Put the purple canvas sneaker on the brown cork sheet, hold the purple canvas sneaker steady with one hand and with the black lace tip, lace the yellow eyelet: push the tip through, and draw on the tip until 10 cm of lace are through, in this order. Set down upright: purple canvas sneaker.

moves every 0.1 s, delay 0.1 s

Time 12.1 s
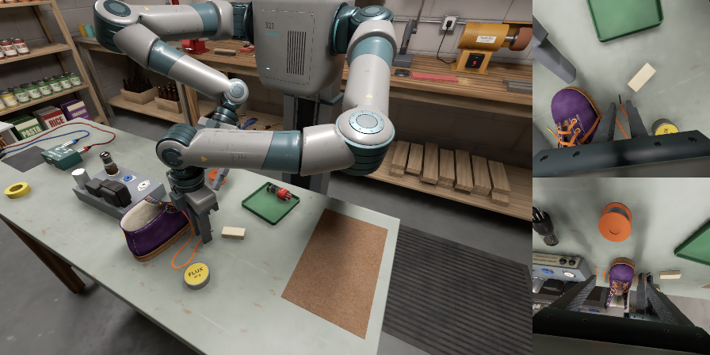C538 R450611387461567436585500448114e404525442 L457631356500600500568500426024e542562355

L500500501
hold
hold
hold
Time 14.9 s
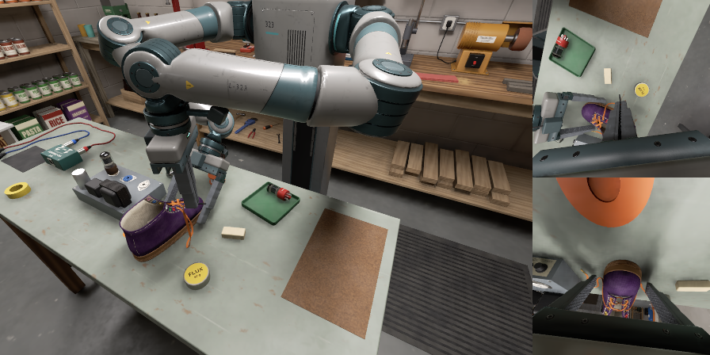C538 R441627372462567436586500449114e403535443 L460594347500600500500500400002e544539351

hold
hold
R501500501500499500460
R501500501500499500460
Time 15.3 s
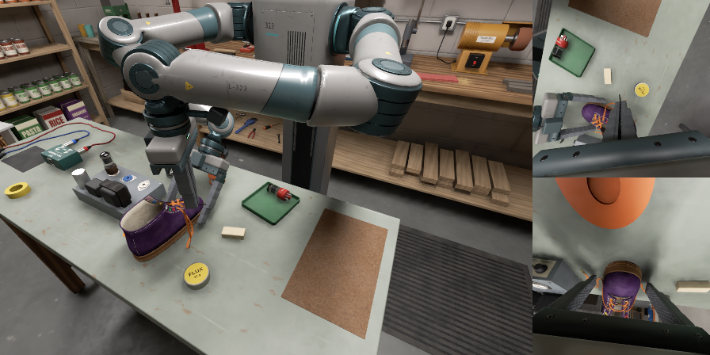C538 R441627372462567436586500450100e403535443 L459594347500600500500500400002e544539351

R500501501500500500460
R500501501500500500490
R500501501500500500490
R500501501500500500490
hold
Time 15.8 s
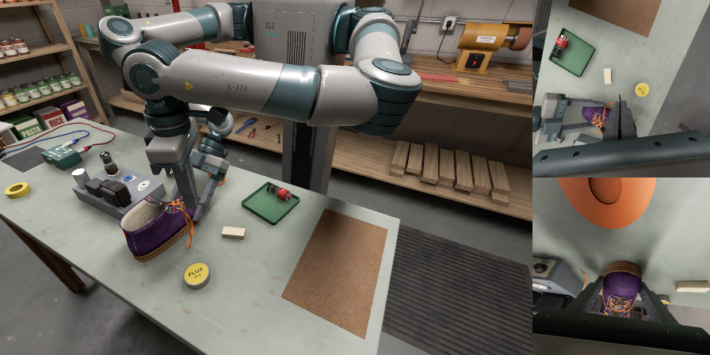C538 R441627372463567436586500450080e402534443 L459594347500600500500500400002e544539351

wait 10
R500492501 L501491501
R500483501 L501481502
R500472501 L501472502
R501467501 L501469503
R501468501 L501470502
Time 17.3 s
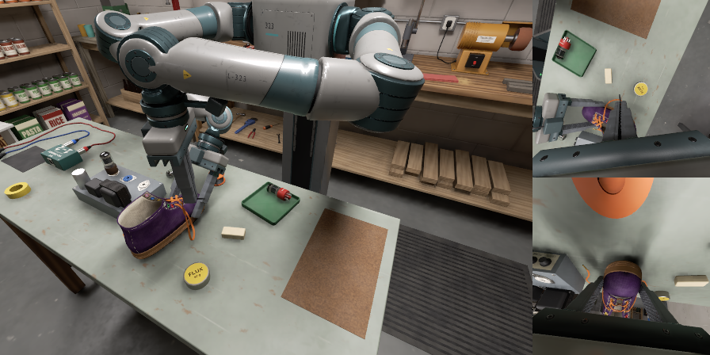C538 R441621372463567436586500450080e401528444 L460587347500600500500500400002e543535351

R501473501 L500474502e496473502
R500483501 L500484501e498476501
R500492501 L500492501
hold
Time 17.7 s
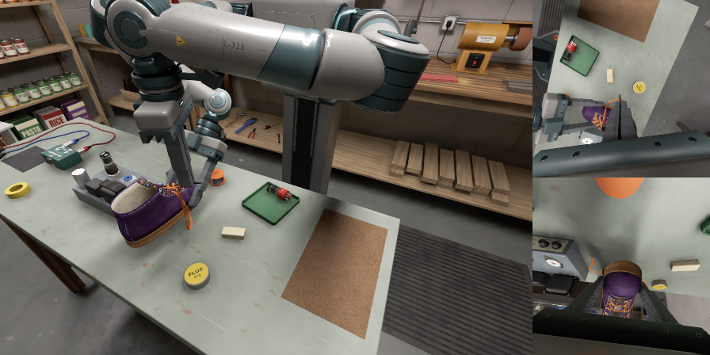C538 R441612372463567436586500450080e401522445 L459578347500600500500500400002e543527351

hold
hold
hold
L501500502499500500500
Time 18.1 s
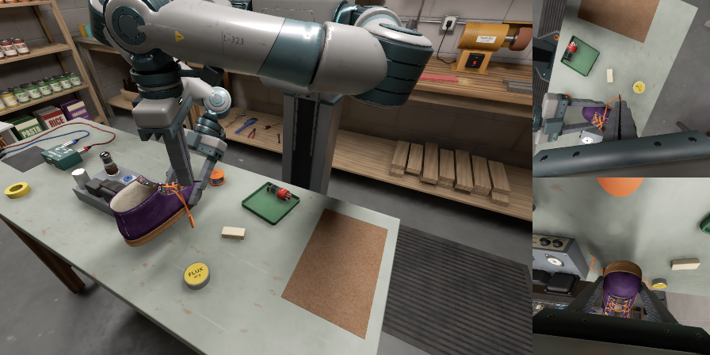C538 R441612372463567436586500450080e401522445 L460579347500600500500500400002e543527351

hold
hold
L500500501
hold
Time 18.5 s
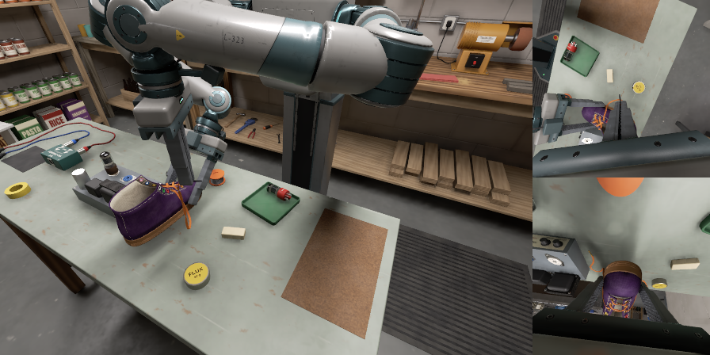C538 R441612372463567436586500450080e401522445 L460578347500600500500500400002e543527351

hold
hold
hold
hold
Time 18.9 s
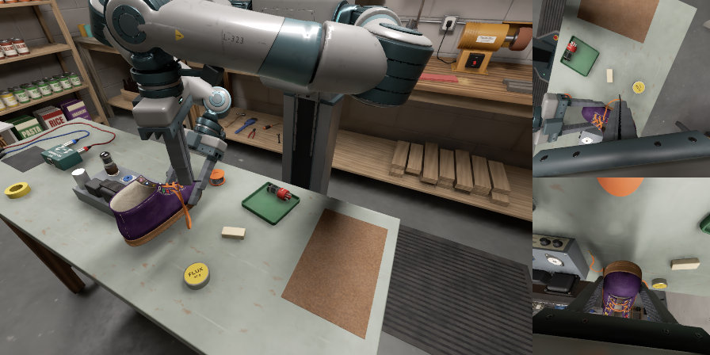C538 R441612372463567436586500450080e401522445 L460578347500600500500500400002e543527351

R500500501499500500500
hold
hold
hold
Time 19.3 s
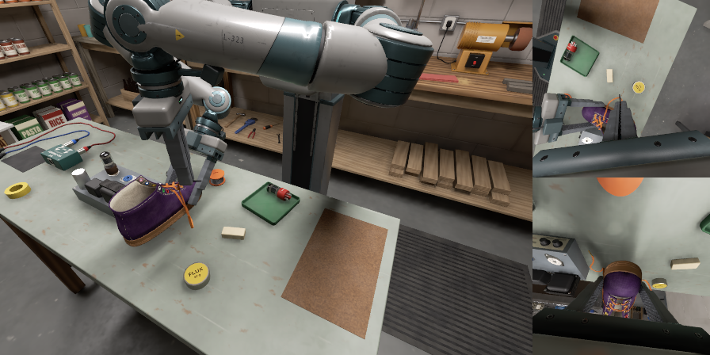C538 R441612372463567436586500450080e401523445 L460578347500600500500500400002e543527351

hold
hold
hold
hold
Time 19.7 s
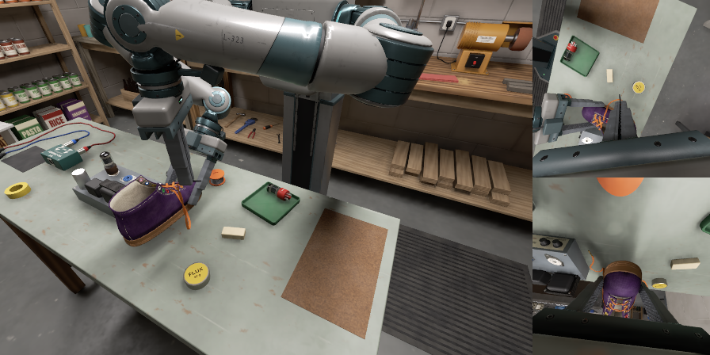C538 R441612372463567436586500450080e401523445 L460578347500600500500500400002e543527351

hold
hold
hold
hold
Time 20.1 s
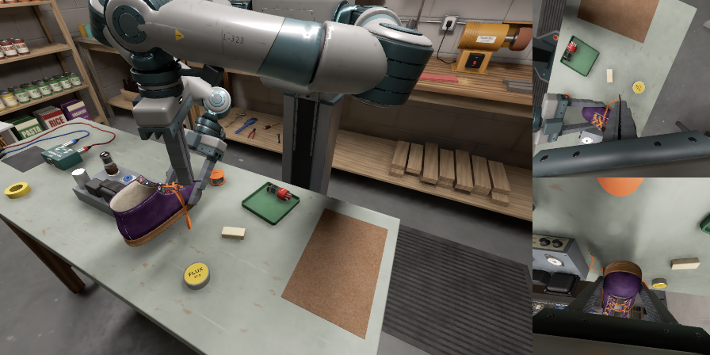C538 R441612372463567436586500450080e401523445 L460578347500600500500500400002e543527351

hold
hold
hold
hold
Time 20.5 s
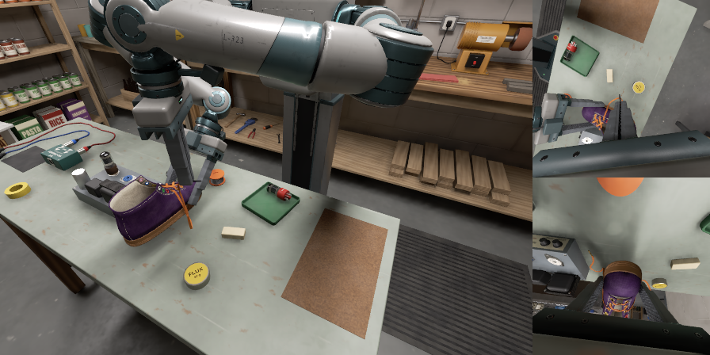C538 R441612372463567436586500450080e401523445 L460578347500600500500500400002e543527351

hold
hold
hold
hold
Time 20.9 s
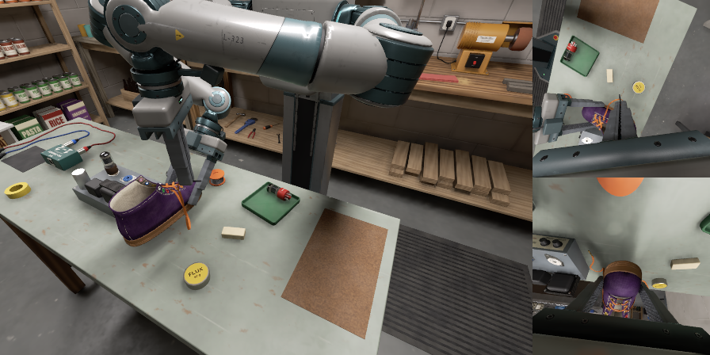C538 R441612372463567436586500450080e401523445 L460578347500600500500500400002e543527351

hold
B499502499
B496508496
B491519492
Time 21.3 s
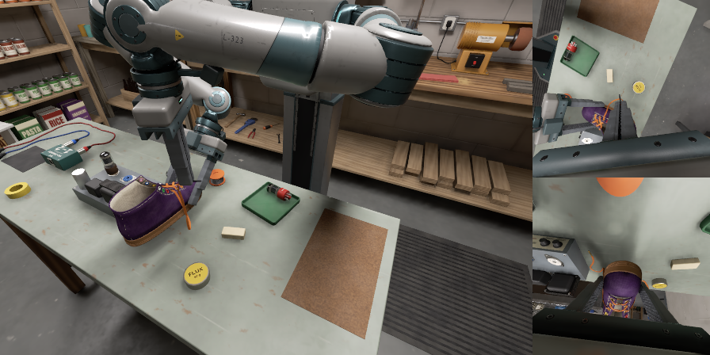C538 R441612372463567436586500449080e402523446 L460579347500600500499500400002e544527351

B486530487
B481540482
B477548478
B475554476
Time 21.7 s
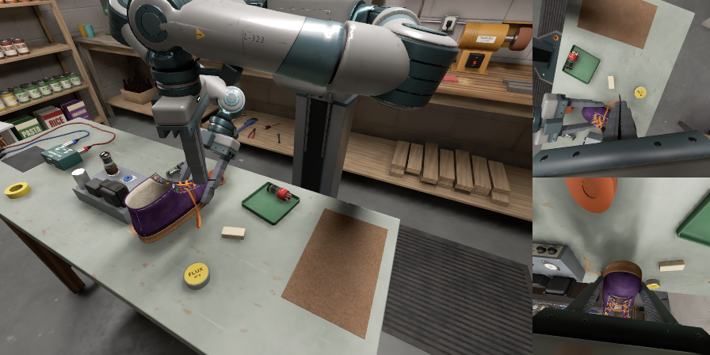C538 R453612374459567438584500445080e417523449 L470578348500600500494500400002e554527347

B474557475
B474557474
B474556474
B476553476
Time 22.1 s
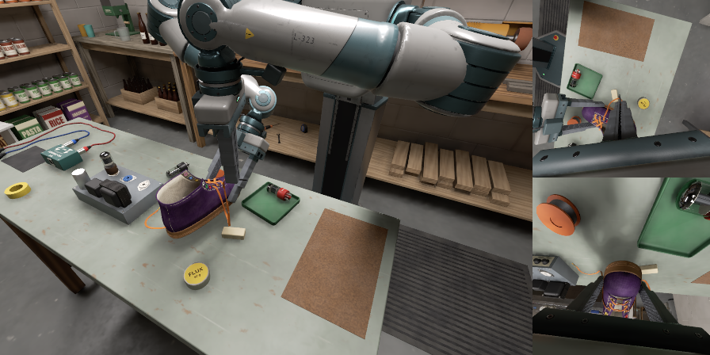C538 R470612375455567441579500439080e440523453 L485578348500600500486500401002e569527341

B478548479
B481540482
B486530486
B491519491
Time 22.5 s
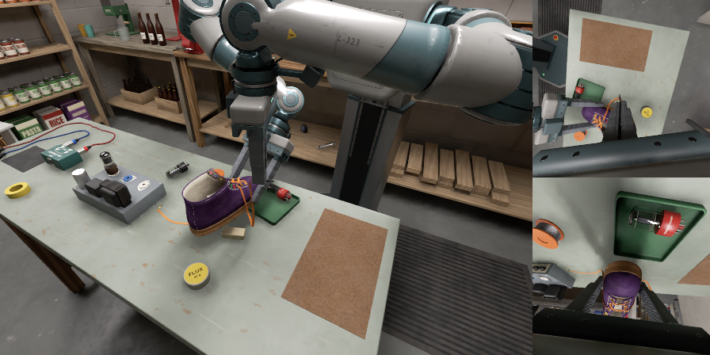C538 R483612375451567444575500434080e457523455 L497578347500600500481500402002e579527336

B496508496
hold
hold
hold
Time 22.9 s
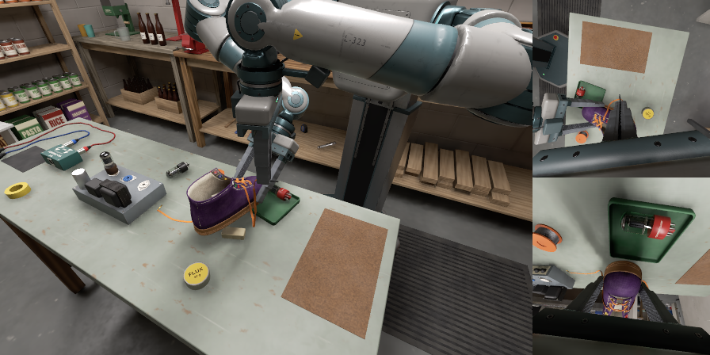C538 R483612375451567444575500434080e458523455 L496579347500600500480500402002e579527335

hold
hold
hold
hold
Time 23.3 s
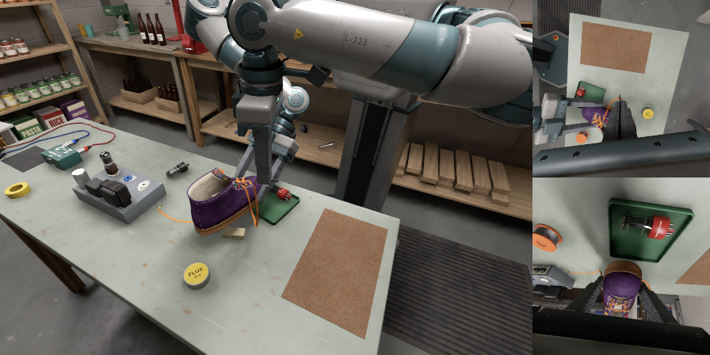C538 R484612375451567444575500434080e459523455 L497578347500600500480500402002e580527335

hold
hold
hold
hold
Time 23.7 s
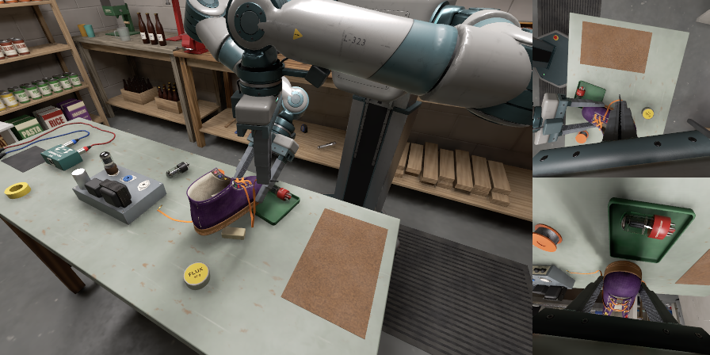C538 R484612375451567444575500434080e459523455 L497578347500600500480500402002e580527335

hold
hold
hold
L501500501
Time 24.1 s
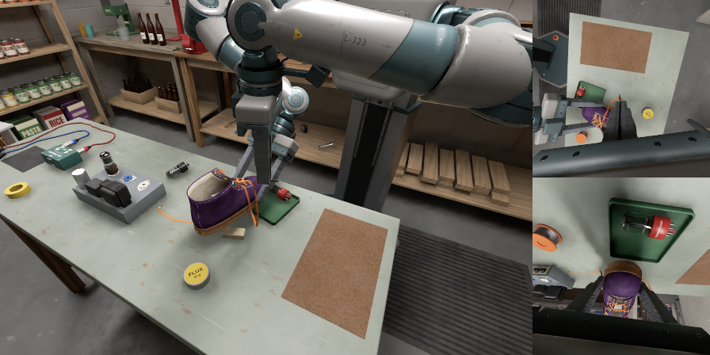C538 R484612375451567444575500434080e459523455 L497578347500600500480500402002e580527335

R504500500 L505500500
R517499494499497500500 L519500496500497500500
R532499487499494500500 L536500492500494500500
R546499481500491501500 L552500487500491500500
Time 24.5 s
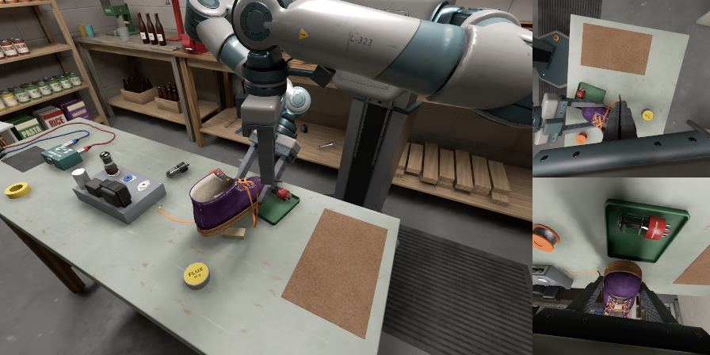C538 R488612373453567443577499436080e461523452 L502578346500600499483499401002e585528332

R554499477500490501500 L561500485501490500500
R558499476500489501500 L565500484501490500500
R558499476499489500500 L565500484501490499500e559500486
R558500477499489500500 L565500485500490499500
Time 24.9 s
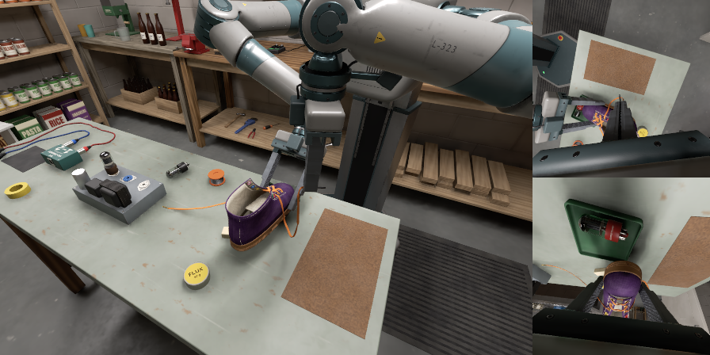C538 R508612364460567438584500446080e470525441 L524578339499600500495500400002e607530325

R558499477499488500500 L564500485500489499500
R558499477499488500500 L564500485500489499500
R558500477499488500500 L565501484501489499500
R556505477499489500500 L564503485501489499500
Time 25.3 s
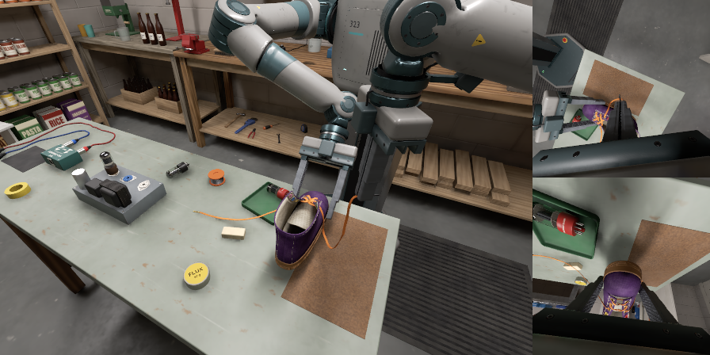C538 R528612355469567432591500459080e482526431 L547578333499600500509500400002e630530323

R552512479499489500500 L561508486500489499500
R538522486 L548519489500492499500
R522528492499496500500 L533529493500495499500
R508528498 L517531497
